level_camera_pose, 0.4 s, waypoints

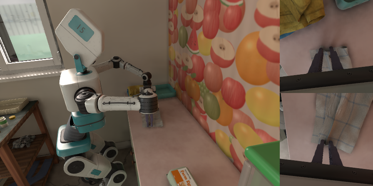R 16 687 932, 0 100 0, 100 0 9, 16. L 22 686 1205, 0 100 0, 100 0 -1, 23. Base. Camera 701, -3 43 90, 100 8 0
R504672483500600500600500509016 L506672551500600500600500499023 B500500500

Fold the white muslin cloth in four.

R503673483499600499600501510023 L504672551500600499600500499035
